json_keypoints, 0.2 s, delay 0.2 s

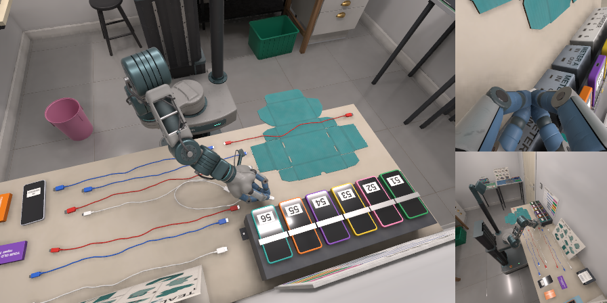R 543 157 878, 37 67 -64, 84 5 54, 0, tips 0 -8 158, 9 0 158, 0 9 159, -10 0 159. Base. Camera 779 -64 1668, -47 17 -86, 29 96 2
{"arm": {"points": [498.9, 76.6, 955.4, 534.8, 156.4, 872.7, 551.6, 157.5, 883.5], "thumb": [0.0, -8.4, 158.1], "index": [9.1, 0.0, 158.5], "middle": [0.0, 8.6, 158.6], "ring": [-9.5, 0.0, 158.7]}, "base": [0.0, 0.0, 0.000]}

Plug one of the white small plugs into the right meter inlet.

{"arm": {"points": [479.6, 85.9, 953.9, 533.2, 155.2, 871.3, 549.8, 152.3, 882.1], "thumb": [0.0, 21.7, 136.9], "index": [-34.1, 0.0, 121.7], "middle": [0.0, -34.4, 121.0], "ring": [33.6, 0.0, 121.6]}}
